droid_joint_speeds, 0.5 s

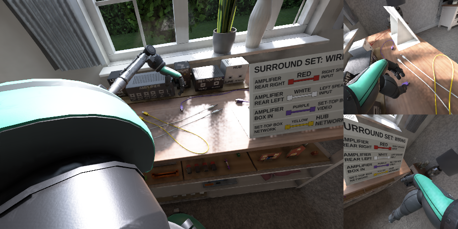R joints 49 -14 -19 107 -13 -114 15, 534 -40 258, 0 0 -100, 100 0 0, 96, tips 15 -12 123, 21 106 124, 4 106 125, -13 107 122, -28 104 102. L joints 27 63 3 62 98 -94 -49, 442 515 114, -22 -31 -93, -82 58 0, 21, tips 15 -29 124, 24 -65 125, 6 -65 125, -10 -41 66, -21 -39 59. Torso joints 225. Base. Head 52 40. Camera 116 67 518, 38 60 -70, 77 -62 -12

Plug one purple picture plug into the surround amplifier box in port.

[0.00, 0.00, 0.00, 0.00, 0.00, 0.00, 0.00, 0.00, 0.000, 0.000, 0.000, 0.000, 0.000, 0.000, 0.000, 0.000, 0.000, 0.000, 0.000, 0.000, 0.000, 0.000, 0.000, 0.22, -0.10, -0.17, -0.23, -0.12, 0.01, -0.15, 0.78, 0.000, 0.000, 0.000, 0.000, 0.000, 0.000, 0.000, 0.000, 0.000, 0.000, 0.000, 0.000, 0.000, 0.000, 0.000, 0.000, 0.000, 0.000, 0.000, 0.00, 0.00]
